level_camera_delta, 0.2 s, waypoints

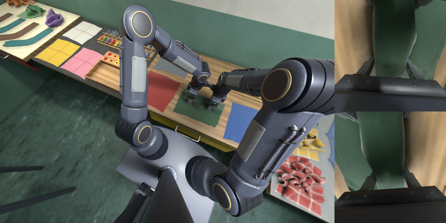R 269 627 327, 0 100 0, 44 0 90, 65. L 158 628 376, 0 100 -1, -44 -1 -90, 76. Base. Head 30 66. Camera 1463, 0 92 40, 100 0 0

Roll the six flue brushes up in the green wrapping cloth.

R502500503500500500500 L502500504500500500500 B500500500
